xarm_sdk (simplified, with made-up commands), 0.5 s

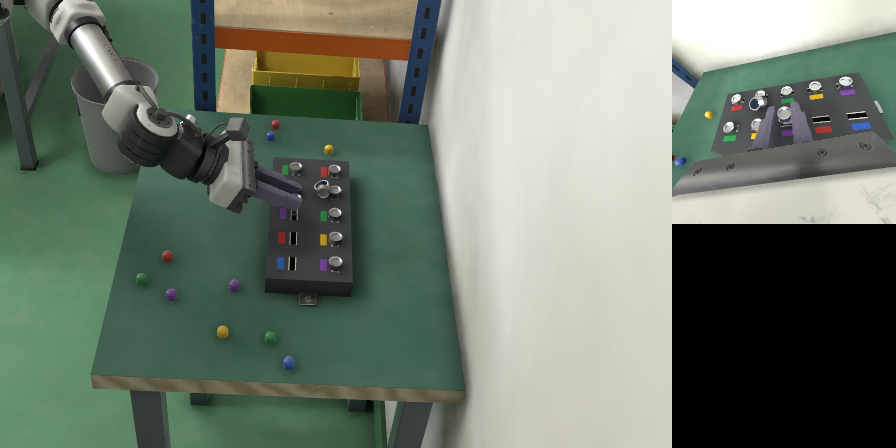R 781 -23 868, 87 -10 -48, -12 -99 -1, 19. Camera 577 -927 1701, 21 69 -69, 97 -22 8
arm.set_servo_cartesian([781.1, -23.0, 868.5, -179.2, -61.1, -7.5])
arm.set_gripper_position(149)

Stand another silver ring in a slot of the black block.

arm.set_servo_cartesian([781.0, -22.8, 856.0, -179.2, -61.1, -7.5])
arm.set_gripper_position(139)
